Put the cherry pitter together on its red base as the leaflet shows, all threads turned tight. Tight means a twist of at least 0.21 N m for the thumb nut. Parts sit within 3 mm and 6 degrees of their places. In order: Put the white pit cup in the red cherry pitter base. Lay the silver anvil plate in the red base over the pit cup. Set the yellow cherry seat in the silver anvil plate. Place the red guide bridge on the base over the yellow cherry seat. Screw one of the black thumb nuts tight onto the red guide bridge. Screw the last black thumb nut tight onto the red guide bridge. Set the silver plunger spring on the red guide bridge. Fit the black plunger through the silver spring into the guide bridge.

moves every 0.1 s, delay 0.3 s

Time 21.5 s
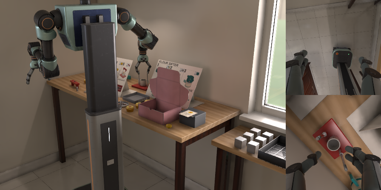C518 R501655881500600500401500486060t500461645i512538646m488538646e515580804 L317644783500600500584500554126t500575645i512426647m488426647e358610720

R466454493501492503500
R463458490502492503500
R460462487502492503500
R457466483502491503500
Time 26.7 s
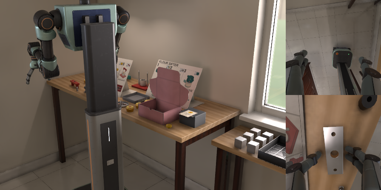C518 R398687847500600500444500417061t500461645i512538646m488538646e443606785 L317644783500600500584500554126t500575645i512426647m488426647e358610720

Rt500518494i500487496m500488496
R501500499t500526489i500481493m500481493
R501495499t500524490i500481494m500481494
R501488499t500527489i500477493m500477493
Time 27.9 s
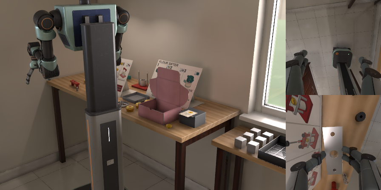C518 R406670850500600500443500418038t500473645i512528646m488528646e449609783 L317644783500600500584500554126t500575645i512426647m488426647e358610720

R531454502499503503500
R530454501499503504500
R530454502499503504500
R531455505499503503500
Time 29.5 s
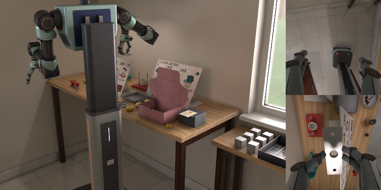C518 R467615872496600499432496427038t500473645i512528646m488528646e515574809 L317644783500600500584500554126t500575645i512426647m488426647e358610720

R532541501501502499500
R527542498501502499500
R521537497
R517532497500501499500
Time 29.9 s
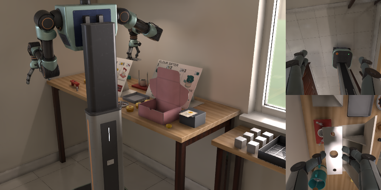C518 R484628876498600499430498429038t500473645i512528646m488528646e522568806 L317644783500600500584500554126t500575645i512426647m488426647e358610720

R513524497
R508514498
R504506497
R501501498
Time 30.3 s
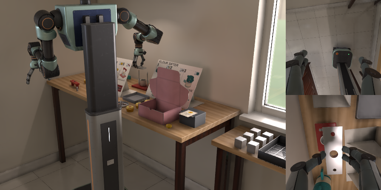C518 R493645876499600499428499430038t500473645i512528646m488528646e522572803 L317644783500600500584500554126t500575645i512426647m488426647e358610720

hold
hold
hold
hold
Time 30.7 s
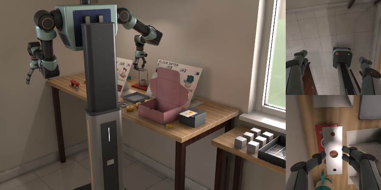C518 R495648875500600499428499430038t500473645i512528646m488528646e521574802 L317644783500600500584500554126t500575645i512426647m488426647e358610720

hold
hold
hold
R499497497
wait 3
R504499501
R508500504
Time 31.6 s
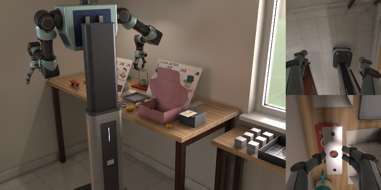C518 R495648875500600499428499430038t500473645i512528646m488528646e521574802 L317644783500600500584500554126t500575645i512426647m488426647e358610720

R509500506
R509500507
R510500507500501500500
R509500506
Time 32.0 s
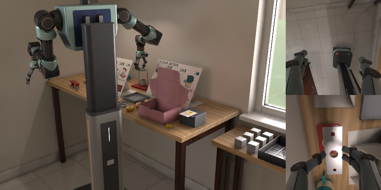C518 R497648877500600499428499430038t500473645i512528646m488528646e521574802 L317644783500600500584500554126t500575645i512426647m488426647e358610720

R505501502
R501503499
R500503498
R500503498
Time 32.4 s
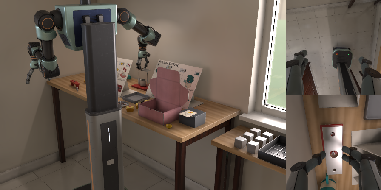C518 R500649880499600499428499431038t500473645i512528646m488528646e518576804 L317644783500600500584500554126t500575645i512426647m488426647e358610720

R500502499
R499502499
hold
hold
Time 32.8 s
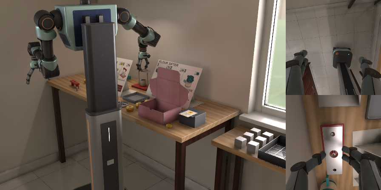C518 R501651880499600499428499431038t500473645i512528646m488528646e517577804 L317644783500600500584500554126t500575645i512426647m488426647e358610720

hold
R500509497
R500519497
R499524498
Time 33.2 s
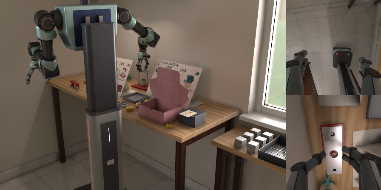C518 R501652880500600499428499431038t500473645i512528646m488528646e516578804 L317644783500600500584500554126t500575645i512426647m488426647e358610720

R499525498
R499524498
R499522498
R499516498
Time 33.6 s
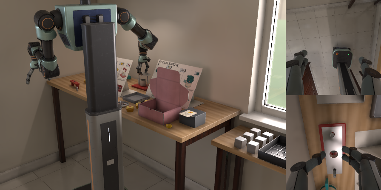C518 R501660880499600499428499431038t500473645i512528646m488528646e513582804 L317644783500600500584500554126t500575645i512426647m488426647e358610720

R499509498
R499502498
hold
hold
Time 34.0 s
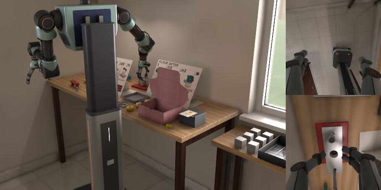C518 R501669880499600499428499431038t500473645i512528646m488528646e507586805 L317644783500600500584500554126t500575645i512426647m488426647e358610720

Rt500520493i500483495m500483495
Rt500507498i500494499m500494499
Rt500499500i500501500m500501500
Rt500498500i500502500m500502500
Rt500498500i500504500m500504500
R500499499500500501500t500497500i500504500m500504500
Rt500495500i500505500m500505500
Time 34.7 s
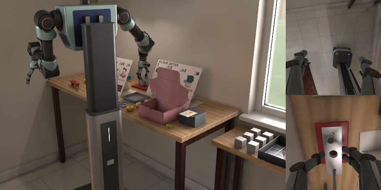C518 R501669880500600499428499431041t500470645i512529646m488529646e506586805 L317644783500600500584500554126t500575645i512426647m488426647e358610720

Rt500495500
hold
hold
hold
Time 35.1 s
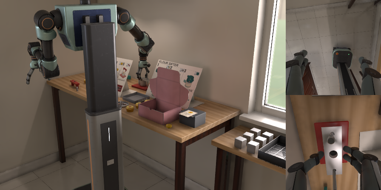C518 R501670880499600499428498431050t500466645i512533646m488533646e506586805 L317644783500600500584500554126t500575645i512426647m488426647e358610720

hold
R500491498t500502500i500499500m500499500
R500482498t500505500i500496500m500496500
R500471498t500501500i500499500m500499500
R500462498
R501452498499499500500
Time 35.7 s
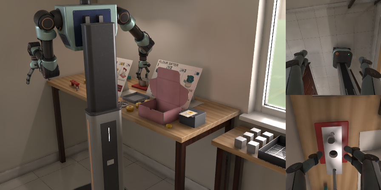C518 R501669880499600499428498431053t500464645i512535646m488535646e507586805 L317644783500600500584500554126t500575645i512426647m488426647e358610720

R502446498498497501500
R504441498497493502500
R505442497496489503500
R506441497494487504500
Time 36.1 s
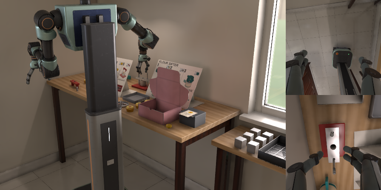C518 R501657880499600499428499431050t500466645i512533646m488533646e516579804 L317644783500600500584500554126t500575645i512426647m488426647e358610720

R507441497493487504500
R506440497494487503500
R506442496494487503500
R506449496494488502500
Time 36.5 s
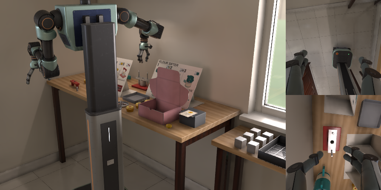C518 R503630880496600493438492422051t500465645i512533646m488533646e524562807 L317644783500600500584500554126t500575645i512426647m488426647e358610720

R505459496495491502500
R503470496497493501500
R502477497498495500500
R501488497498497500500
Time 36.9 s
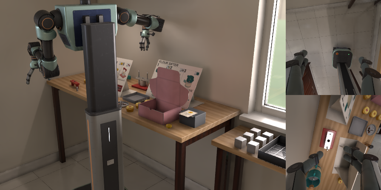C518 R505609879494599484453484413051t500465645i512533646m488533646e525553811 L317644783500600500584500554126t500575645i512426647m488426647e358610720

hold
R500499497500500500500
hold
hold
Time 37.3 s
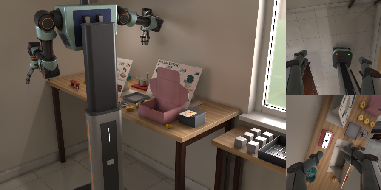C518 R506597879495598480461479410051t500465645i512533646m488533646e523553813 L317644783500600500584500554126t500575645i512426647m488426647e358610720

hold
R499499498
B498502498
B494506491
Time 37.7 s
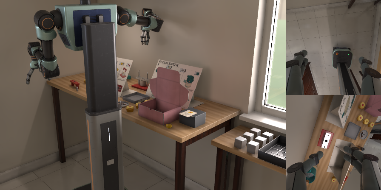C518 R507597878494598479462479410051t500465645i512533646m488533646e523553813 L317644783500600500584500554126t500575645i512426647m488426647e358610720

B487514482
B480522472
B473529463
B468534455
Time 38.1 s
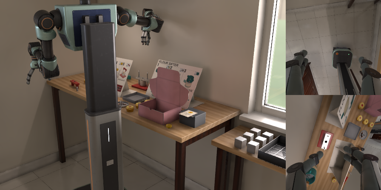C518 R508597877494598479461478411051t500465645i512533646m488533646e523553811 L317644784500600500585500553126t500575645i512426647m488426647e358610719

B464540448
B460546441
B458549437
B455552433
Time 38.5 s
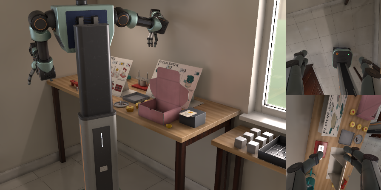C518 R520597852492598480452479415051t500465645i512533646m488533646e530552785 L321644779500600500590500544126t500575645i512426647m488426647e355610710

B454554431
B454553432
B455552434
B457549437
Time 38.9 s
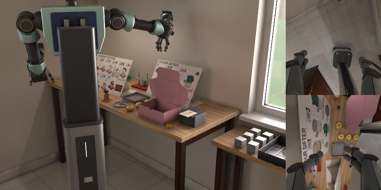C518 R537597801488598482435478427051t500465645i512533646m488533646e532553740 L327644770500600500597500525126t500575645i512426647m488426647e347610698

B460546440
B464542445
B469536453
B474529462
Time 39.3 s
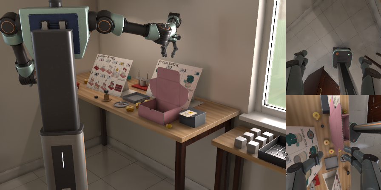C518 R542597755485598485424479439051t500465645i512533646m488533646e526553691 L330644761500600500600500508126t500575645i512426647m488426647e337610686

B479522470
B485516479
B492508490
hold
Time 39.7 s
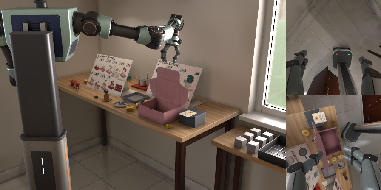C518 R540597716483598487415479451051t500465645i512533646m488533646e516553657 L332644754500600500600500493126t500575645i512426647m488426647e328610679

hold
hold
hold
hold
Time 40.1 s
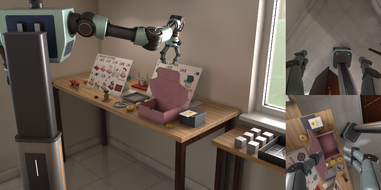C518 R540597708483598487414479454051t500465645i512533646m488533646e512553648 L332644752500600500599500490126t500575645i512426647m488426647e325610677

hold
hold
hold
hold
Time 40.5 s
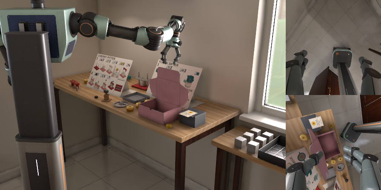C518 R540597709483598487414479454051t500465645i512533646m488533646e512553647 L333644753500600500599500490126t500575645i512426647m488426647e325610677

hold
R498506495499500500500
R498513491
R498522487498499499500
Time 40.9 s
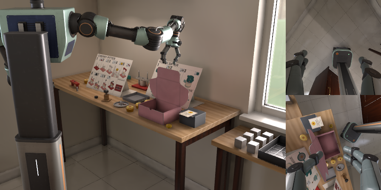C518 R540597709483598487414479454051t500465645i512533646m488533646e512553648 L332644753500600500600500490126t500575645i512426647m488426647e325610677

R499530483497499499500
R499541480496499499500
R499547479496498499500
R499551477
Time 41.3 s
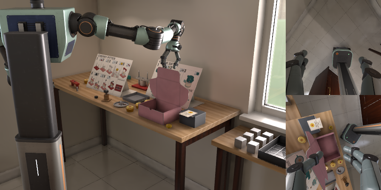C518 R540603706483597485414478454051t500465645i512533646m488533646e512552645 L332644753500600500600500490126t500575645i512426647m488426647e325610677

R499550476499499499500
R499550474500499499500
R499549474502498499500
R499549473503498498500
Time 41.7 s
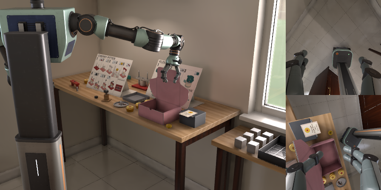C518 R540625697484597479415476453051t500465645i512533646m488533646e512554640 L333644753500600500600500490126t500575645i512426647m488426647e325610677

R499550474504498496500
R498552478506499495500
R497551485508499494500
R496546492510499493500
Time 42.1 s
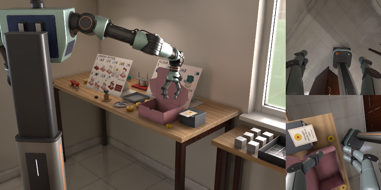C518 R540647686487597481416479450051t500465645i512533646m488533646e510558635 L332644753500600500600500490126t500575645i512426647m488426647e325610677

R495538498510499493500
R495528501508499495500
R496520501506499497500
R498510501504499498500
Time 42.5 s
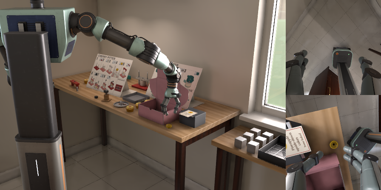C518 R540668681495600493415492447051t500465645i512533646m488533646e506567628 L333644753500600500600500490126t500575645i512426647m488426647e325610677

hold
hold
hold
hold
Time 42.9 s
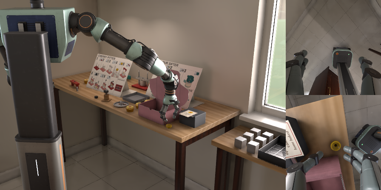C518 R539676682500600500416500446051t500465645i512533646m488533646e502573626 L332644753500600500600500490126t500575645i512426647m488426647e325610677

R499502498
R498506496
R498510495
R498513495
R499515496
R498514498
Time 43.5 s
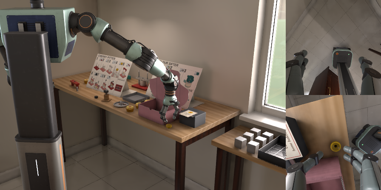C518 R539677681500600500416500446051t500465645i512533646m488533646e502575626 L333644753500600500600500490126t500575645i512426647m488426647e325610677

R499511499
R499507499500500499500
R499503499
R499500499
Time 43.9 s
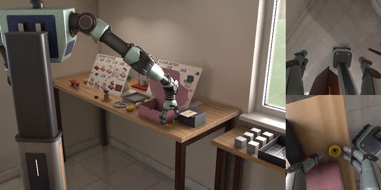C518 R539683680499600500416500446051t500465645i512533646m488533646e498580628 L333644753500600500600500490126t500575645i512426647m488426647e325610677

hold
hold
R499498498
R500498497
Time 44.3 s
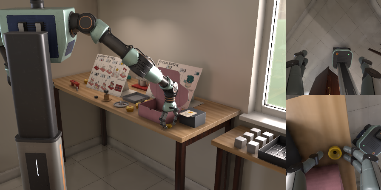C518 R538686680500600500416500446051t500465645i512533646m488533646e497583629 L333644753500600500600500490126t500575645i512426647m488426647e325610677

hold
hold
hold
Rt500508500i500492500m500492500
Rt500511500i500489500m500489500
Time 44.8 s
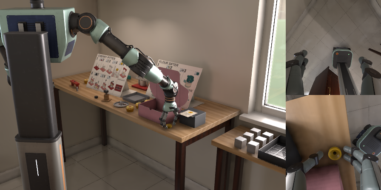C518 R539686680500600500416500446051t500465645i512533646m488533646e497582629 L333644753500600500600500490126t500575645i512426647m488426647e325610677

Rt500511500i500488500m500488500
Rt500502500i500498500m500498500
Rt500510497i500492498m500492498
Rt500501500i500499500m500499500
Rt500511497i500491498m500491498
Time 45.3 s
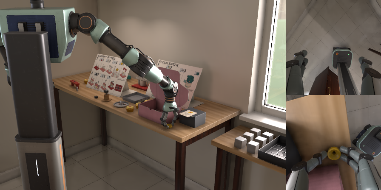C518 R539686680500600500416500446030t500476645i512523646m488523646e497582628 L333644753500600500600500490126t500575645i512426647m488426647e325610677

Rt500520493i500484495m500483495
Rt500524489i500481493m500480493
Rt500522491i500483494m500482494
R499495499t500520492i500484495
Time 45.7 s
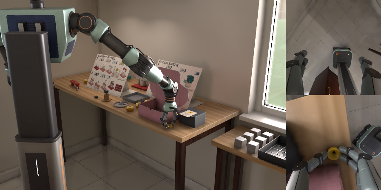C518 R539686680500600500416500446026t500478645i512521646m488522646e497582629 L333644753500600500600500490126t500575645i512426647m488426647e325610677

R499490499t500518493i500485495m500484495
R500482498500500501500t500517494i500486496
R501475497499500503500i500487496m500485495
R505465497498501506500t500516494
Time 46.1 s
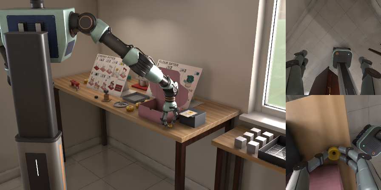C518 R539685680500600500416500446025t500479644i512520646m488521646e497582628 L333644753500600500600500490126t500575645i512426647m488426647e325610677

R507457498497502510500t500516494i500488496m500487496
R508450503497502513500t500515495i500489497
R505447510497502514500t500514495
R501447516498502512500m500488496
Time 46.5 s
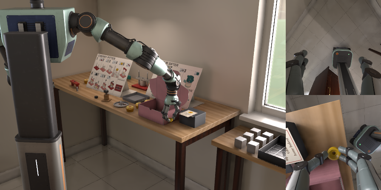C518 R540673679494600498416494447025t500479645i512520646m488521646e503573626 L333644752500600500600500490126t500575645i512426647m488426647e325610677

R499447518499502511500
R500446517500501509500i500490497
R500446515500501508500t500513496m500489497
R501445513499502507500
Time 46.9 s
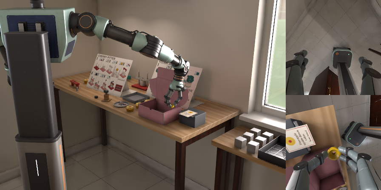C518 R542652684476597495417477450025t500479645i512520646m488521646e509560631 L333644753500600500600500490126t500575645i512426647m488426647e325610677

R501446512500502506500
R500447512500501505500
R499446513500501505500
R497449513500502504500t500512496i500491497
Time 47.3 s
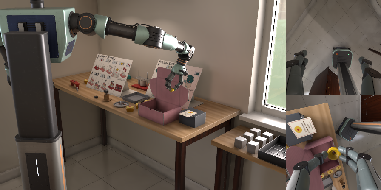C518 R543632691467594495418469452025t500478645i512520646m488521646e513550636 L332644753500600500600500490126t500575645i512426647m488426647e325610677

R496457511500501503500m500490497
R496468508
R496476506501501501500
R497485502500501501500
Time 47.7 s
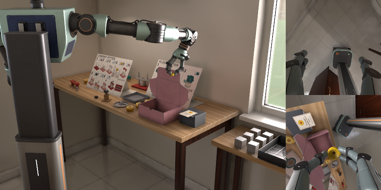C518 R543610697460592496420463453025t500478645i512520646m488521646e514545640 L333644753500600500600500490126t500575645i512426647m488426647e325610677

hold
R498498499
hold
hold
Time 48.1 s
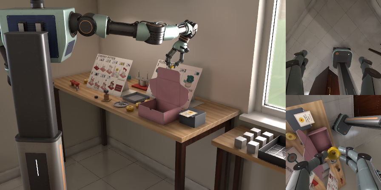C518 R543600700459591497420462454026t500478645i512520646m488521646e514546642 L333644753500600500599500490126t500575645i512426647m488426647e325610677

R497499498
hold
hold
B502500501
